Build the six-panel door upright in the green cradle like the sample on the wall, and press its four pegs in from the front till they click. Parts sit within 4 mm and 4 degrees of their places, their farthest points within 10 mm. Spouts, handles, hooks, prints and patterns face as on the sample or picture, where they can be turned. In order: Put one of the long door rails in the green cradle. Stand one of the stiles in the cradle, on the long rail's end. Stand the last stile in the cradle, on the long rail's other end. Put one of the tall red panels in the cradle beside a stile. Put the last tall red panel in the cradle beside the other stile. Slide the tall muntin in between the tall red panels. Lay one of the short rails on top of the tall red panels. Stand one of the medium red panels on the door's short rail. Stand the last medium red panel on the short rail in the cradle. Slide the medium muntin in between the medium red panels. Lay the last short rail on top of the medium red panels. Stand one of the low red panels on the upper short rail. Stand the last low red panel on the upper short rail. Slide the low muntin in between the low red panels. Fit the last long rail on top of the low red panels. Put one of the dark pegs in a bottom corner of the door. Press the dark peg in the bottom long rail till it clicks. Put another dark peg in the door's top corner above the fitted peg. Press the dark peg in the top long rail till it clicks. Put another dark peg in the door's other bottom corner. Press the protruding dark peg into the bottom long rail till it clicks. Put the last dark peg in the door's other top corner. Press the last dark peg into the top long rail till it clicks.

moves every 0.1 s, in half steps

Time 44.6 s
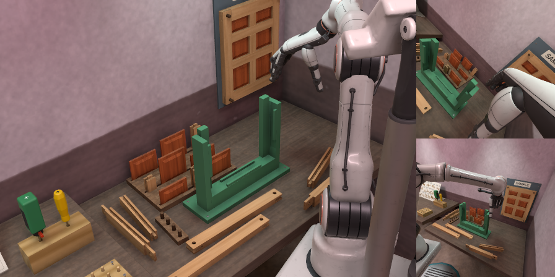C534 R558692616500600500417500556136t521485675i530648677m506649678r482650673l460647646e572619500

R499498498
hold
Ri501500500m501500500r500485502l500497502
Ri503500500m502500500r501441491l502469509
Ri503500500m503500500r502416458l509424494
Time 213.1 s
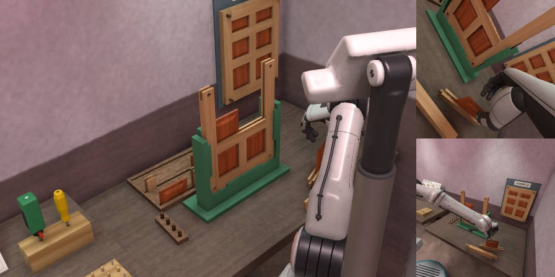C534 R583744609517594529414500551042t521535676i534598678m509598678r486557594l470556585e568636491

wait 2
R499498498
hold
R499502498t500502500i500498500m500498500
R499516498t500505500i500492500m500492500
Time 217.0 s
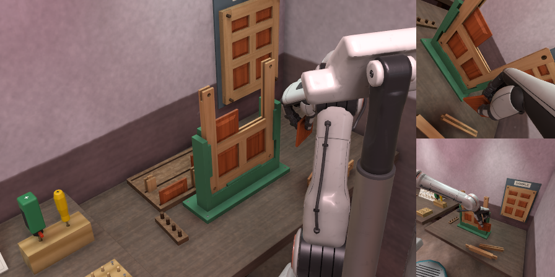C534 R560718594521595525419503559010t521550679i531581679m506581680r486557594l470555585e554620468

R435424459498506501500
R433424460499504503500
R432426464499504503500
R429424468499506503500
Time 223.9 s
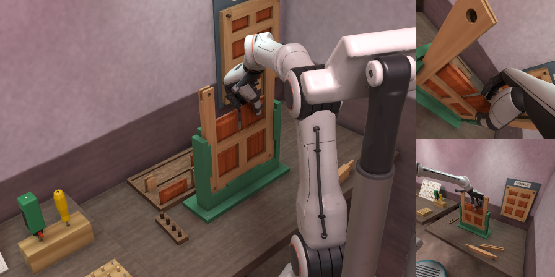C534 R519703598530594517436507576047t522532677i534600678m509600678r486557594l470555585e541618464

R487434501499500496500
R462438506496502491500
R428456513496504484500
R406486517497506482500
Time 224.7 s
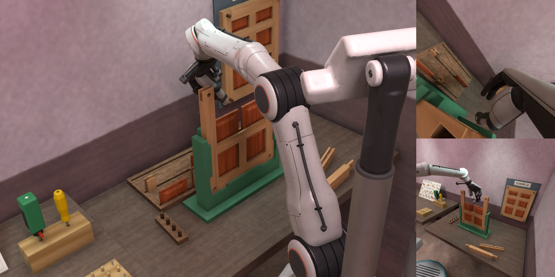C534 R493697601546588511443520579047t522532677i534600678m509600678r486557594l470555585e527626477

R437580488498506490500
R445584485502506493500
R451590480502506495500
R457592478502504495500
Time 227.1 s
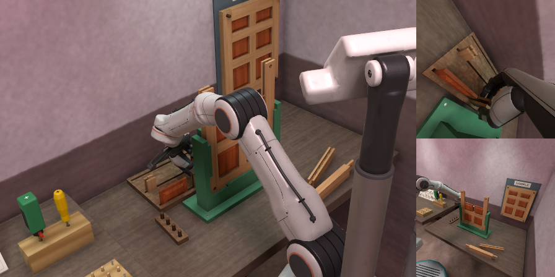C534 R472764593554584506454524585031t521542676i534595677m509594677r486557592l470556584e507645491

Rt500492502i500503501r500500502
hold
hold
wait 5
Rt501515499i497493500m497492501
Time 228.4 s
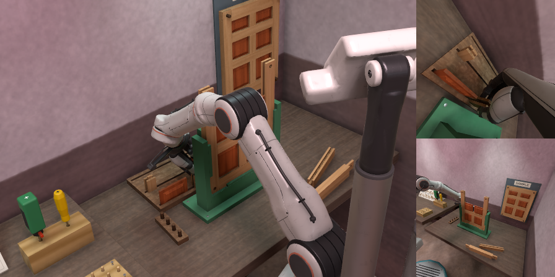C534 R472763593554584507454523585022t522546678i531590679m506589680r486557594l469556585e507645491

Rt502520495i499492499m500488496
Rt502523493i499491499
Rt501522494
Rt501522493
hold
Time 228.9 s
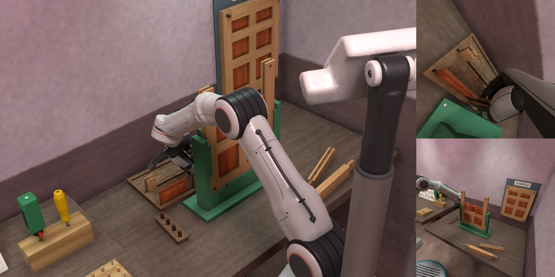C534 R471763593554584507453523585020t522547678i530589681m505588681r486557594l469556585e507644491

hold
R504488499
R502472499
R501452502503502501500
R498436505505502502500
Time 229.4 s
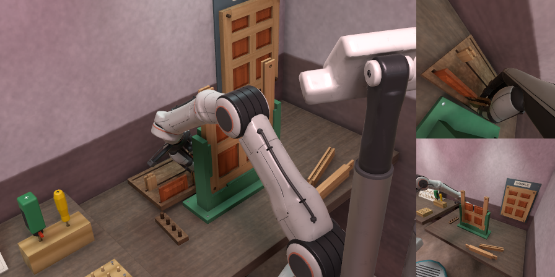C534 R472759594553584507453522585020t521549678i530590681m505590681r486557594l469556585e508642490

R499414509504500500500
R503396512
R510388513499500498500
R517398511499500496500
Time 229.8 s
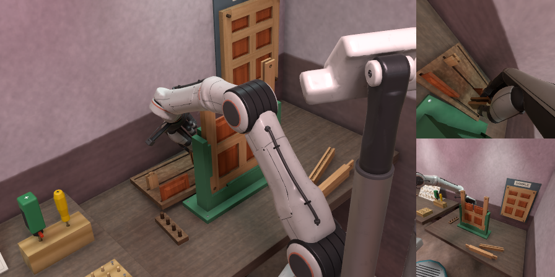C534 R472738596553584509452521585019t522549678i530590681m505589681r486557594l469556585e512636485

R523402510499498498500
R529402508498498501500
R533402508499496503500
R540400508499496503500
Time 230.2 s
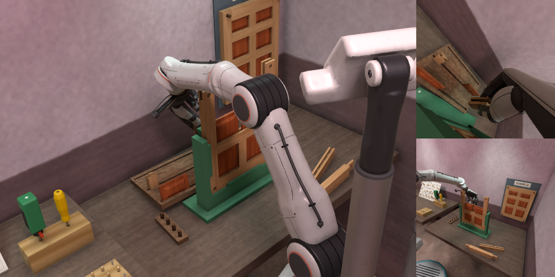C534 R478717599553584510450521584019t522549678i530590681m505589681r486557594l469556585e518631481

R545404504500496504500
R546404503502494506500
R551404497502492506500
R557406493502492506500
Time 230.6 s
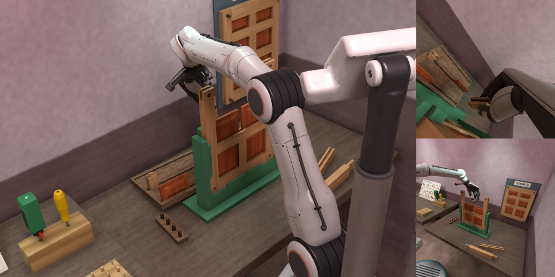C534 R488696600549586514445518582019t522550678i530590681m505589681r486557594l469556585e526625475

R564414483504492505500
R569426473506490504500
R569444462507490502500
R569462456506490500500
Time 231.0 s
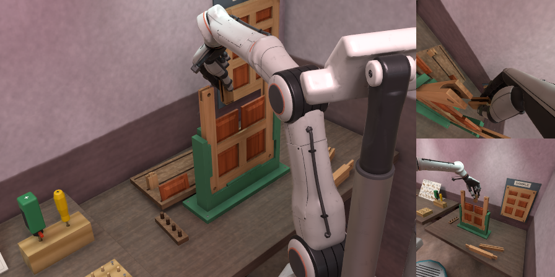C534 R502680596544587522438512578019t522550678i530590681m505589681r486557594l469556585e536618463

R553482464
R532494477500498500500
R516502487499498498500
R508500493
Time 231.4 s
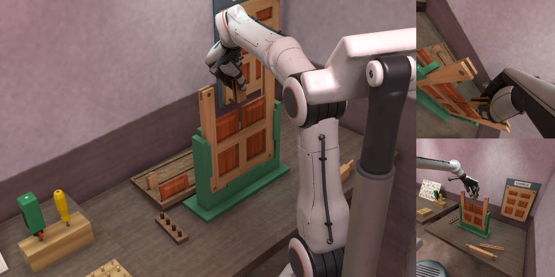C534 R510678590543587525436511576019t522549678i530590681m505589681r486557594l469556585e540616454

hold
hold
hold
R499502498503502501500
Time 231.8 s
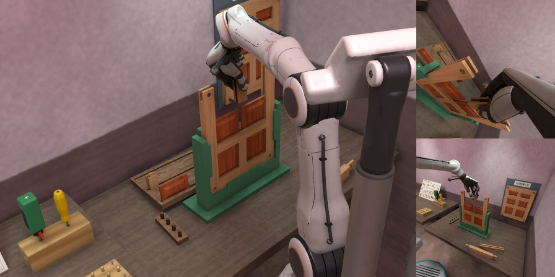C534 R510678590544586525436511576019t522550678i530590681m505589681r486557594l469556585e540616454

R500506496505502502500
R501508491508502503500
R499506492510502503500
R499508492508502503500
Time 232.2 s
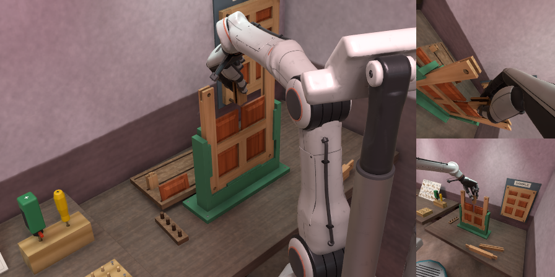C534 R510680589543586528437506577019t522550678i530590681m505589681r486557594l469556585e541615450

R500508494508500503500
R502508495507500502500
R502512495505502502500
R500516496
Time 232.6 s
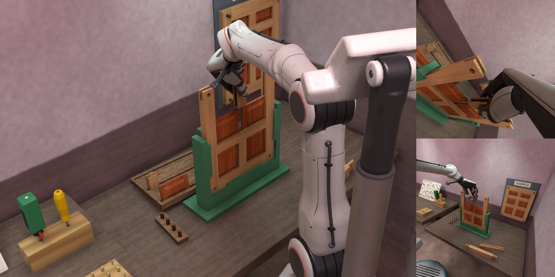C534 R510682588541585532437501578019t522550678i530590681m505589681r486557594l469556585e542614447

R499520498502500499500
R500522500
R502518499
hold
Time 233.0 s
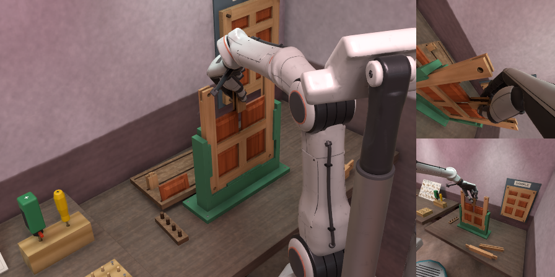C534 R510687588542585533437501578019t522550678i530590681m505589681r486557594l469556585e542614448

hold
hold
R502514499
R501530497
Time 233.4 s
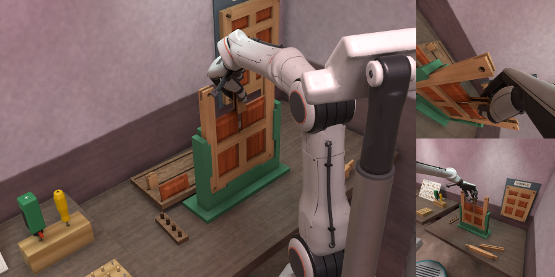C534 R510688588541585533437500578019t522550678i530590681m505589681r486557594l469556585e542614448

R501546497
R499556498
R502556499
R502550499
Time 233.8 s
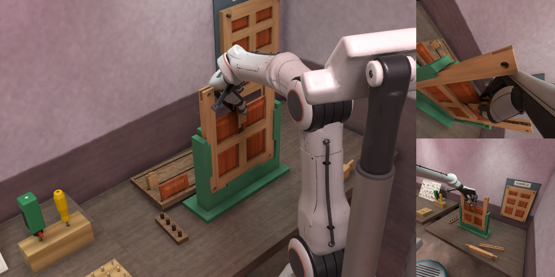C534 R510699588542585533437501578019t522550677i530590681m505589681r486557594l469556585e541615450

R501538497
R501528497
R501518497
R501516497
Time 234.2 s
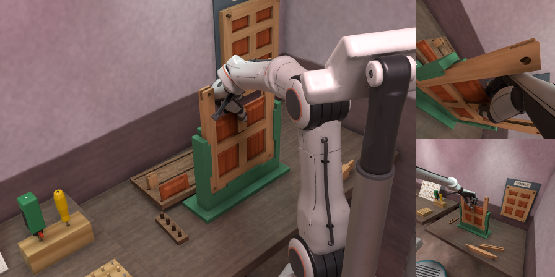C534 R510705588542585533437500578019t522550677i530590681m505590681r486557594l469556585e541615451

hold
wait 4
Rt499501500i500495499m501494498
Rt500501500i500499500m500499500
Rt500499500i500501500m500501500
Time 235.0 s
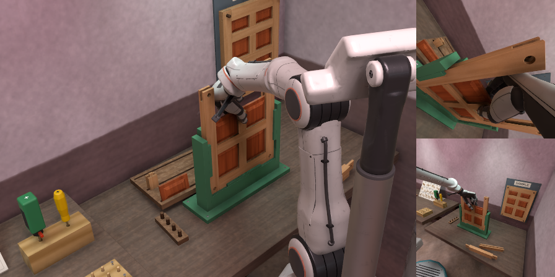C534 R510706588541585533437500578020t521548678i530590681m505590681r486557594l469556585e541615452

Ri500502500m499502500
Rt501499500i499502500m500502500
Rt501498500i499503500m500503500
Rt500492499i501508499m501506498
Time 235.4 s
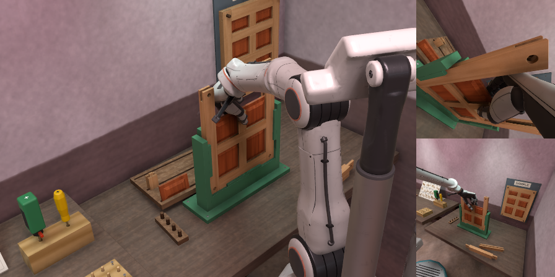C534 R510707588542585533437501578024t521548678i529592681m504593682r486557594l469556585e541615452

Rt500490499i503506498m503507497
Ri504502497m504503497
Ri503498499m503499499
Rt500499500i502498499m502497500
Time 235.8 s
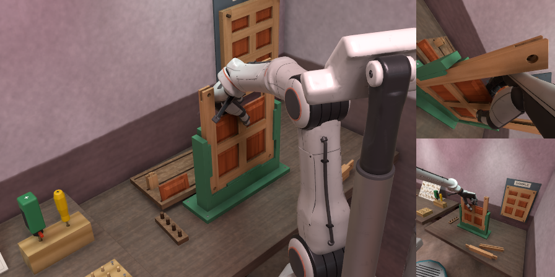C534 R510707588542585533437501578038t521538677i533597678m508598678r486557594l469556585e541615452

Rm501498500
hold
R502496499i500499500
hold
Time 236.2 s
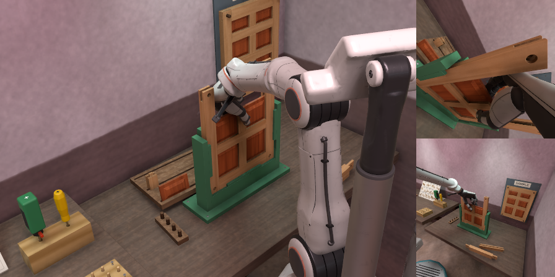C534 R510707588542585533437501578037t521537677i534596678m509596678r486557594l469556585e541615452

R499496498
hold
hold
R502488499
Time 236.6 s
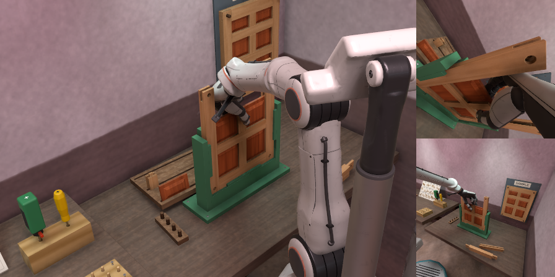C534 R510706588542585533437501578037t521537677i534595678m509596678r486557594l469556585e541615452

R502470499
R504448499499500503500
R509430496498500505500
R531432492495500509500
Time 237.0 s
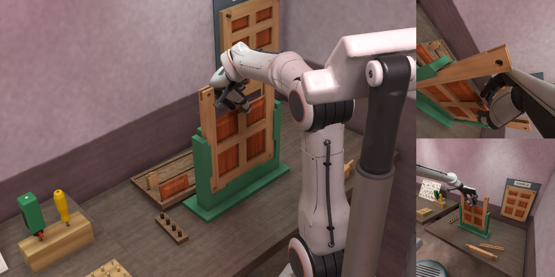C534 R511694588539586532437500578037t521537677i534595678m509596678r486557594l469556585e542615449

R563452486491500510500
R590476484487500511500m500499500
R600504482487498510500
R601530489486496508500
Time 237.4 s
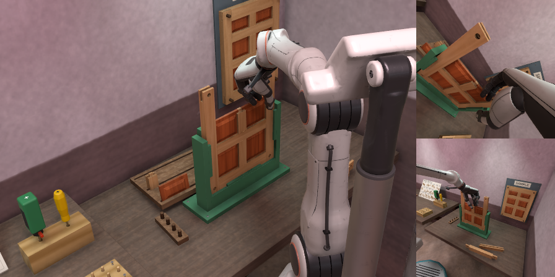C534 R530692584532591525436501577036t521537677i534595678m509595678r486557594l469556585e545614444

R595548497485496506500
R589560508484496504500
R584566517484494504500
R578570523484492504500
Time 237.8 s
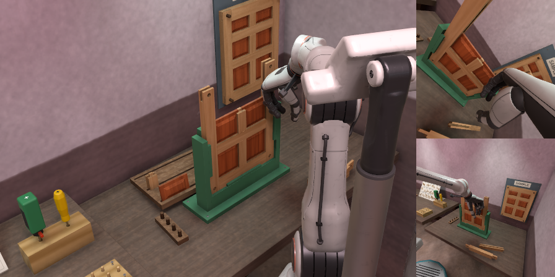C534 R547703585527595516433506574036t521537677i534595678m509595678r486557594l469556585e548615453

R575574533485492506500
R568574538488492507500
R567576540490492508500
R564576544490490508500
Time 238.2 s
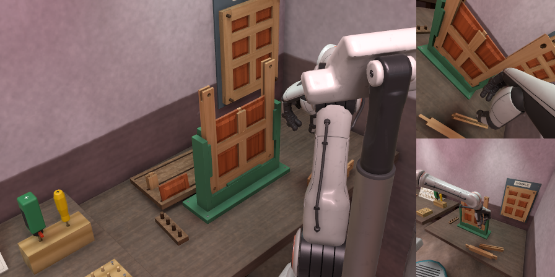C534 R564722594519598507427510568036t521537677i534595678m509595678r486557594l469556585e555622473

R560576543492490507500
R558580544493490509500
R554578543495490510500
R551582542496490512500
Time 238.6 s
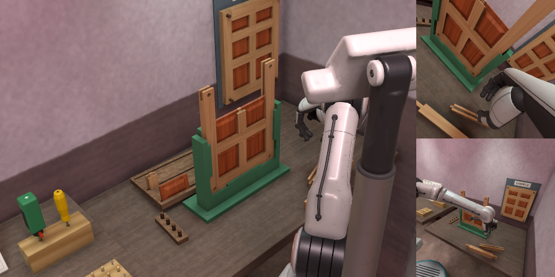C534 R576740604511599502421507561036t521537677i534595678m509595678r486557594l469556585e565636492

R550588541496488512500
R544586535498488511500
R535588529498490511500
R523574519499492509500
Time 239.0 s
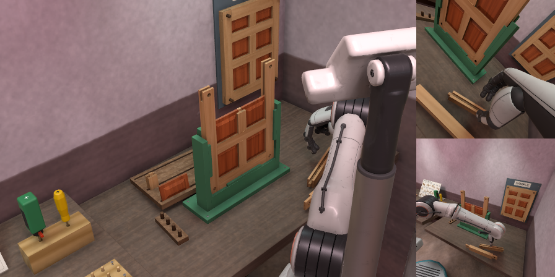C534 R585760611501600499415502553036t521537677i534595678m509595678r486557594l469556585e575657507

R511552511500494506500
R503526503
R502512499
R499504498500500500500
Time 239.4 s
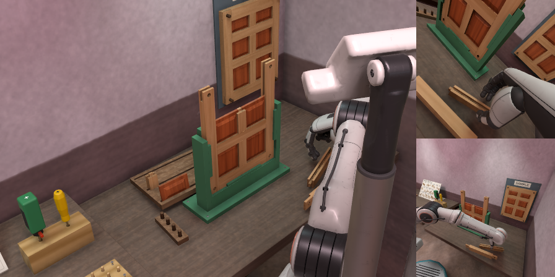C534 R585766612499600499414500552036t521537677i534595678m509595678r486557594l469556585e578666511

hold
hold
hold
hold
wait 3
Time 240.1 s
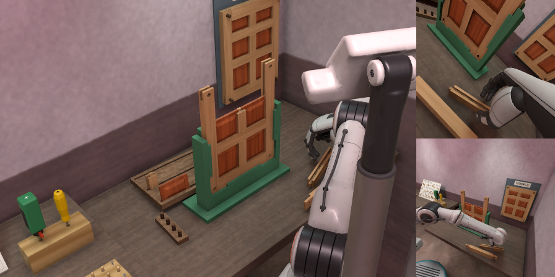C534 R585766612499600499414500552036t521537677i534595678m509595678r486557594l469556585e578666511

R498510501502500499500t500503499i500499499m500498499
R497524503t501509498i500496499m500495498r500500498l501500498
R497534503t500503500i500499500m500498500r499500500l501500500
R498536501t500508498i499496499m500496499r500500498l501500498
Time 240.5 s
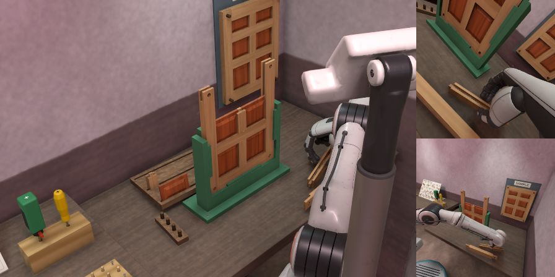C534 R585772613499600499414500552028t522543676i534593678m509592677r486557593l470556584e578669512

R499530498t501514496i499493498m499493498r500500496l501500496
R499518498t500497501i500500501m500501501r500500501l500500501
R499506498m500504501
R499504498t499491502i501504501m500504501r500500503l500500503
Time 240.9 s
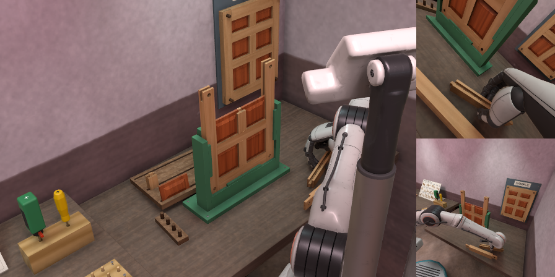C534 R585775613499600500414500552027t522543676i533592678m509591678r486557593l470555584e579671513

Rt499496501i500501500
Rt500499500
Rt501511500i496493500m497492501
Rt503524496i497485495m497485493
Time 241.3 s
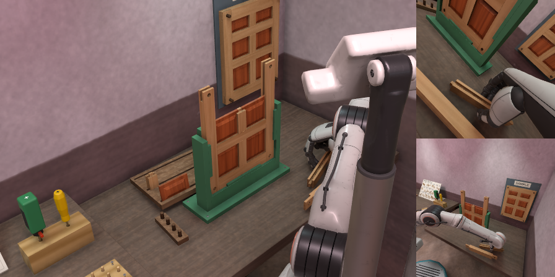C534 R585775613499600500414500552029t521541677i532591678m508592678r486557594l470556584e579671513

Rt503524495i498484495m498485493
Rt504529492i499484495m500485493
Rt504534488i499485494m500485492
Rt503533489
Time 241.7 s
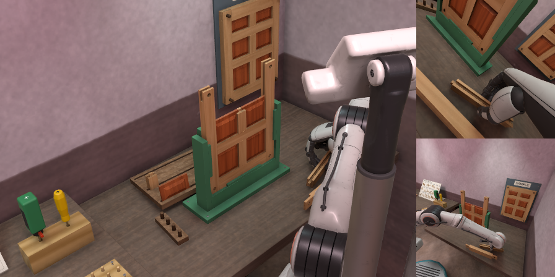C534 R585775613499600500414500552018t523547678i531586677m505585676r486557594l470556584e579671513

Ri498484494m501485492
Rm502486493
hold
hold
R499484498
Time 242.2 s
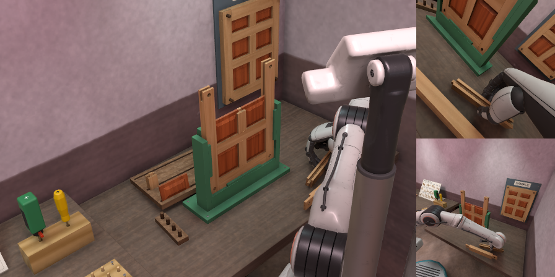C534 R585775613499600500414500552018t523547678i530586677m505585675r486557594l470556584e579671513

R499466498
R496442495499500498500
R490428491499502496500
R482412486499502496500
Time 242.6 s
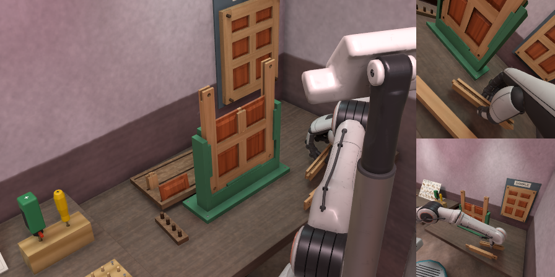C534 R584765612501600499415501552018t524547678i530587677m505584675r486557594l470556584e577664510

R477400479497502497500
R471398475497502497500
R466402473495504498500
R464404469495504498500
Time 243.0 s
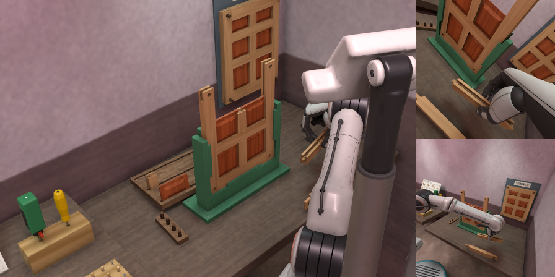C534 R578744607503600498416504554018t524547678i530587677m505584675r486557594l470556584e571649502

R462404468495502498500
R458404465497502497500
R456408464497504497500
R456406464
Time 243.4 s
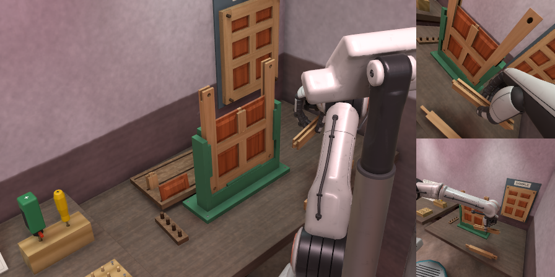C534 R571726601505600496417507556018t524547678i530587677m505584675r486557594l470556584e565636492

R456406464496504500500
R456412464495504498500
R453410462497504497500
R449410464499504498500
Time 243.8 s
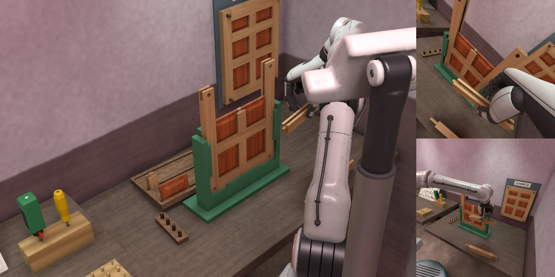C534 R560704592507600494419509558018t524547678i530587677m505584675r486557594l470556584e558627481

R450410466499504498500
R446410467497504499500
R444414472497504499500
R439416477499506498500
